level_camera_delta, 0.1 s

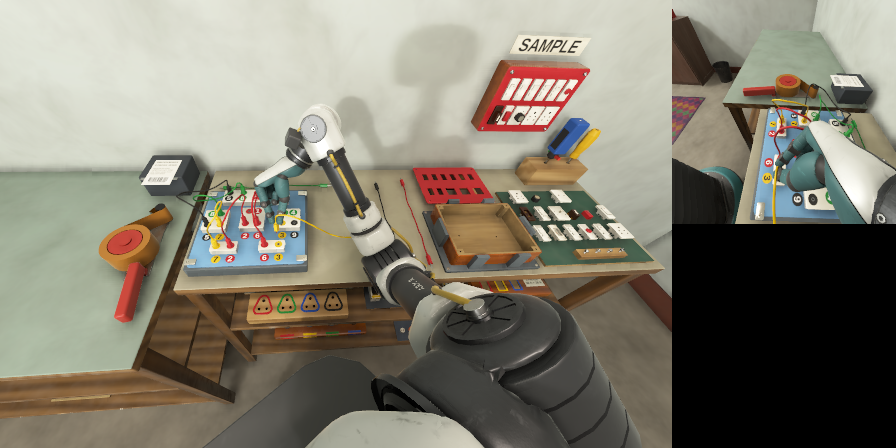R -116 434 374, 2 85 -53, -97 15 21, 0, tips 14 36 126, 18 51 125, 7 45 66, -10 41 59, -22 41 53. Base. Head -38 46. Camera 578, 4 77 64, 100 -5 0

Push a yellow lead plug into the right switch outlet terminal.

R500498501t502514496i501491497m500500500r500500500l500500500 B500500500
